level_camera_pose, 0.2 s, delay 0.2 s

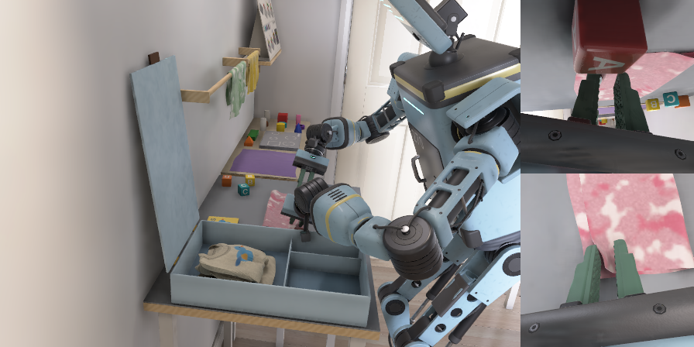R 162 613 1375, -29 71 -64, -96 -26 14, 15. L 127 623 1162, -9 72 68, -96 -25 14, 16. Base. Camera 648, 1 38 92, 100 -4 0
R540653594471571436404474514015 L532656540491572568404475514016 B500500500

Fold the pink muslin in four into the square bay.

R540653594472572436404474514015 L532655540
